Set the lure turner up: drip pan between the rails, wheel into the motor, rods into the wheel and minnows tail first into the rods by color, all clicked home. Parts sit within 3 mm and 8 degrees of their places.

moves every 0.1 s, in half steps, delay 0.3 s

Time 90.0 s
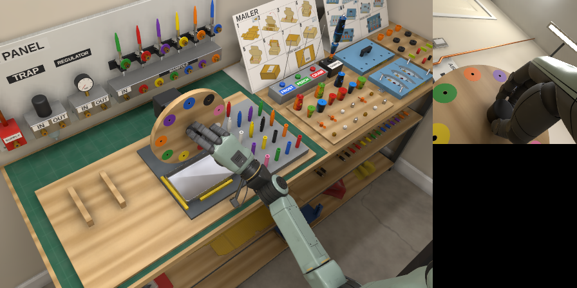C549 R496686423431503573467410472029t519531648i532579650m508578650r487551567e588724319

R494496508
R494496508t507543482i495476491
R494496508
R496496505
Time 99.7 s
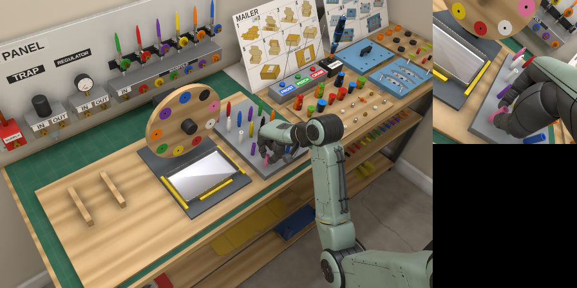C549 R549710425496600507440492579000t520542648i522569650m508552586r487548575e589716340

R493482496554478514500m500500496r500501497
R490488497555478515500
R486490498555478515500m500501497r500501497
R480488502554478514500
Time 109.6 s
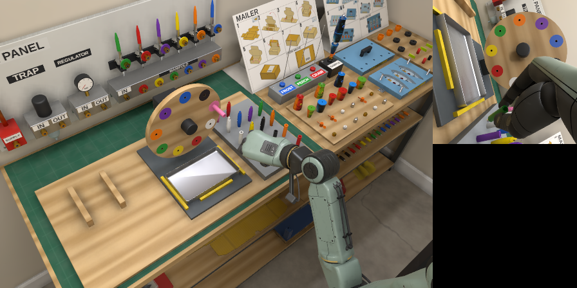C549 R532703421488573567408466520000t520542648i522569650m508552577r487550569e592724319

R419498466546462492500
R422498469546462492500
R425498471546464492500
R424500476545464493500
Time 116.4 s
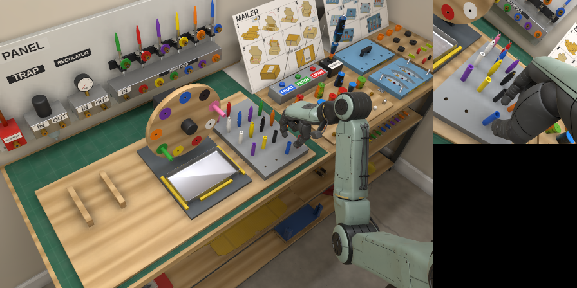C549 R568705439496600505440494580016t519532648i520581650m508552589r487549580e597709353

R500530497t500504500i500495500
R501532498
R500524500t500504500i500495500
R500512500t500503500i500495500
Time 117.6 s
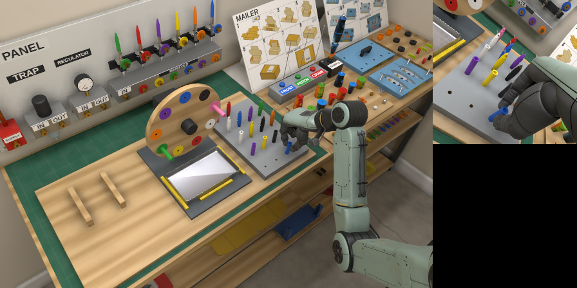C549 R568712439496600505440493579002t519539649i522569651m508552589r487549580e597712349

R483452486523492506500
R471448476536486509500t501510497m500500496r500500497
R462452468547480513500m500500496r500500497
R456460466551480514500m500500496r500500497
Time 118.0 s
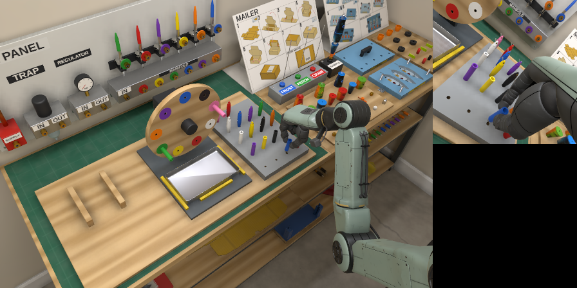C549 R566707438494599512438486577001t520540648i522567650m508553586r487549577e597712349

R452464467554480514500m500500496r500500497
R447466466554478514500m500500496r500501497
R444466467555478515500
R436464467555478515500m500500497r500501497
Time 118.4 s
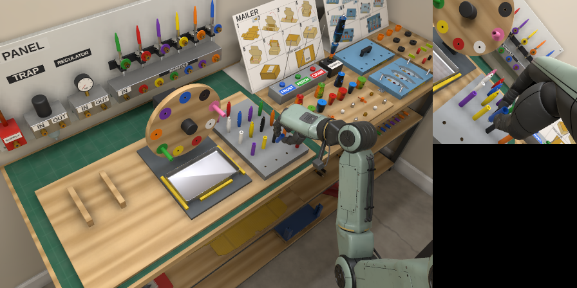C549 R557696433481588544431456558000t520541648i522567650m508553582r487549573e598718336

R426458467554476516500
R418454468552478515500m500501498r500501498
R412452468551480514500
R409450471548480514500
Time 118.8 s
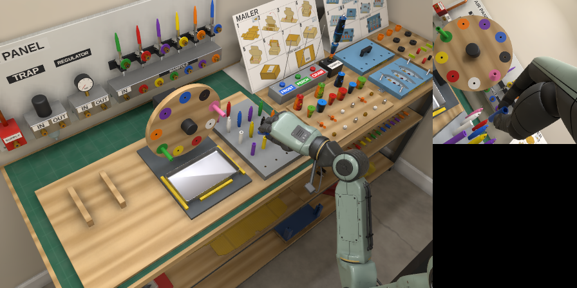C549 R543686426464561571430432522000t520541648i522567650m508553577r487550569e598724319

R410450474547480513500
R409452481542482512500
R409456487539484512500
R416460498534486510500
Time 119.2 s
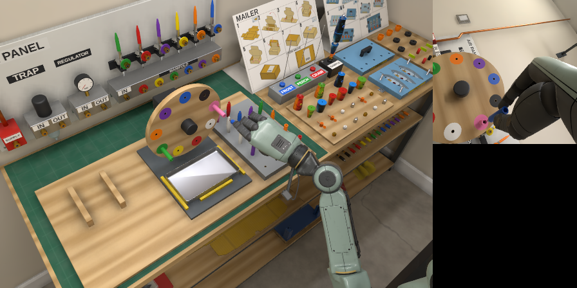C549 R523674420448528581437424485001t520541648i522567650m508554576r487551568e596726313

R427468507528488507500
R447480513519492505500
R468492513509496502500
R486496507
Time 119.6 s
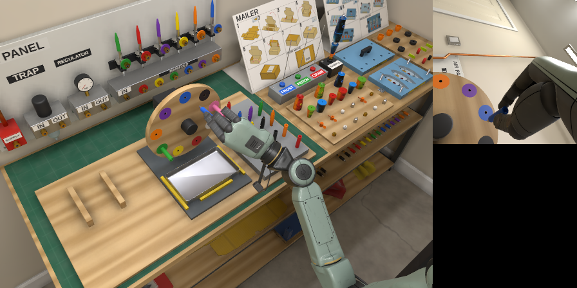C549 R504663418438501578445428458001t520541648i522567650m508554576r487551568e591724319

hold
hold
hold
hold
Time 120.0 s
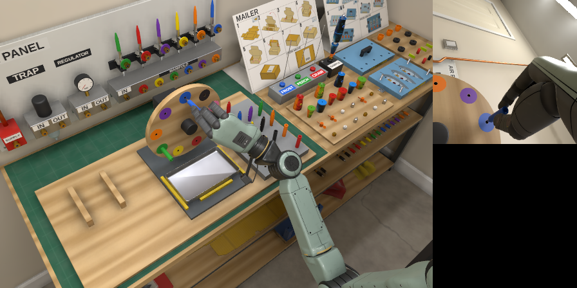C549 R497661420436495577448430452001t520541648i522567650m508554576r487551568e587722325

R500498503498498499500
R498498506497498497500
R496500507
R495500506
R494500508
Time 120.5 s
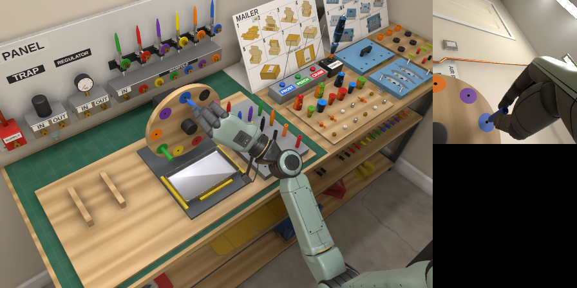C549 R497661420435496576448430452001t520541648i522567650m508554576r487551568e586721325

R494500508
R496500505
hold
hold
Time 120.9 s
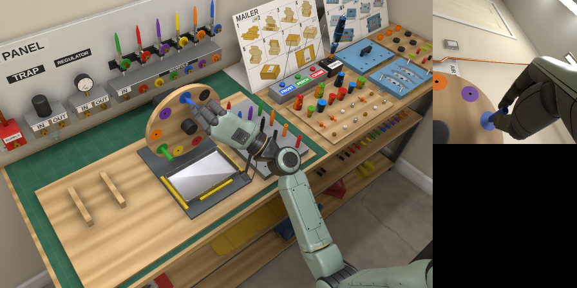C549 R496661422435497576447430452001t520541648i522567650m508554576r487551568e586721327

R497500503t501511497i502488496r500501500
R496500507t501519494i503482493
R495500509t502521493i504479492
R494502510
R489502517t503521493
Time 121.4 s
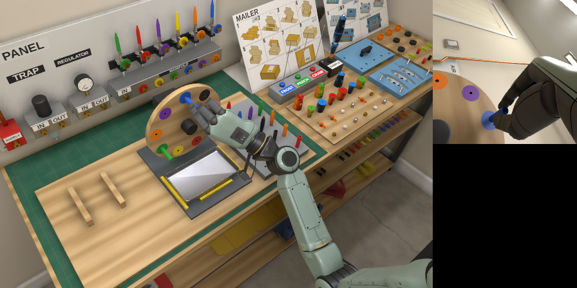C549 R495661423435497576447430452001t520541648i522567650m508554576r487551568e585720328

R485502524i502479491
R485504524
R488506521498502499500
R495506512
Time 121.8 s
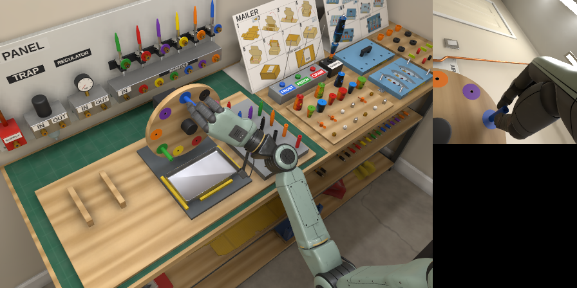C549 R494661424435497576448430452000t519542648i524567650m508554576r487552568e584720329

R502504501
R503502500
R504500498
hold
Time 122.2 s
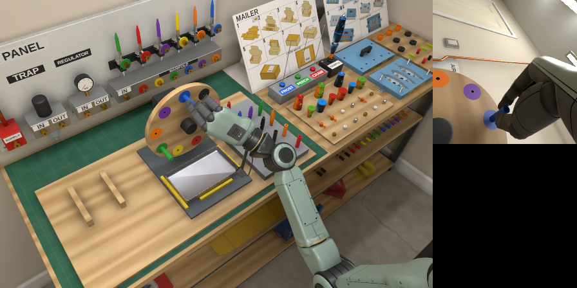C549 R494661424435497576447430452000t518542648i522567650m508554576r487552568e584719330

R504500498
hold
hold
R503500500t502510497i502489496
Rt500499500i500499500
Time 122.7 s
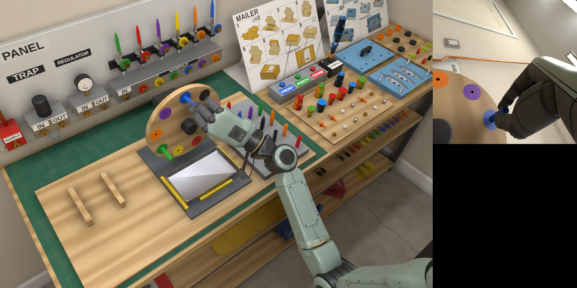C549 R494661424435498576447430453000t518542648i522567650m508554576r487552568e584720329

R507502495i500501500
R516502487497500500500
R536508478493502499500t500499500i500500499
R559514476487506497500i500499499
R581526490477510494500t500495500i500499498m500500501r500500501
R591534506466514490500t501491500i499508499m500501504r500498505
